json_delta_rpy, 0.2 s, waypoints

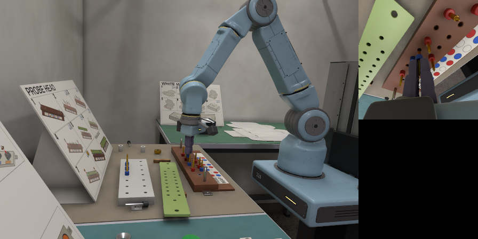R 468 -33 68, 0 0 -100, -71 -70 0, 3. Base. Camera 680 713 306, -22 -96 -17, -97 22 7

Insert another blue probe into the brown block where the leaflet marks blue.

{"arm": {"position": {"x": 0.4, "y": -0.9, "z": -11.0}, "grip": 0.00}, "base": {"forward": 0.0, "left": 0.1, "turn_left": 0.0}}
